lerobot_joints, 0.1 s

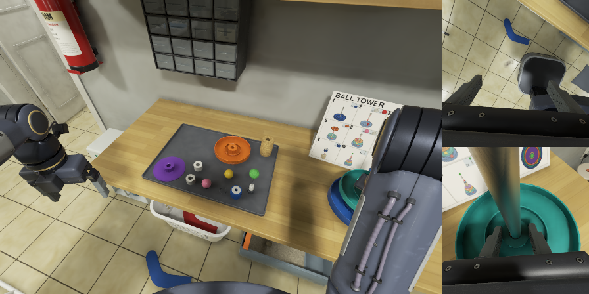R joints -15 31 -63 116 -17 -7 33, 429 -526 95, 44 -51 -74, -76 -65 0, 43. L joints 7 -6 -4 105 -20 77 -3, 327 353 250, 0 0 -100, 9 -100 0, 110. Torso joints 494. Base. Head 0 45. Camera 54 -1 691, 71 0 -71, 0 -100 0
{"right_j1.pos": -15.2, "right_j2.pos": 31.1, "right_j3.pos": -62.9, "right_j4.pos": 116.2, "right_j5.pos": -17.4, "right_j6.pos": -7.5, "right_j7.pos": 33.0, "right_grip.pos": 39, "left_j1.pos": 7.4, "left_j2.pos": -6.1, "left_j3.pos": -4.5, "left_j4.pos": 105.3, "left_j5.pos": -20.4, "left_j6.pos": 77.3, "left_j7.pos": -2.5, "left_grip.pos": 100, "t1.pos": 494.3, "forward.pos": 0.0, "left.pos": 0.0, "turn_left.pos": 0.0, "pan.pos": -0.2, "tilt.pos": 44.9}

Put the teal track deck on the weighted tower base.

{"right_j1.pos": -12.8, "right_j2.pos": 31.9, "right_j3.pos": -60.9, "right_j4.pos": 116.1, "right_j5.pos": -17.5, "right_j6.pos": -8.6, "right_j7.pos": 33.3, "right_grip.pos": 53, "left_j1.pos": 7.4, "left_j2.pos": -6.1, "left_j3.pos": -4.4, "left_j4.pos": 105.3, "left_j5.pos": -20.4, "left_j6.pos": 77.4, "left_j7.pos": -2.5, "left_grip.pos": 100, "t1.pos": 494.4, "forward.pos": 0.1, "left.pos": 0.1, "turn_left.pos": 0.0, "pan.pos": -0.1, "tilt.pos": 44.9}
